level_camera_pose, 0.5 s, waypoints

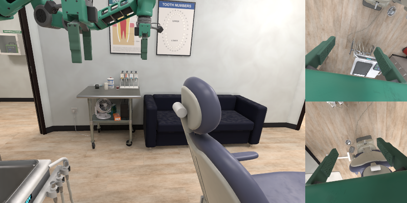R -197 28 497, 0 100 0, -11 0 99, 104. L -42 35 844, 0 100 0, 11 0 -99, 104. Base. Camera 1319, 1 30 95, 100 -3 0
R451507374500600500489500599104 L490509461500600500511500401104 B500500500

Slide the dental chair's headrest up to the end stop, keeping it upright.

L489509461500600500511500401104 B569478501
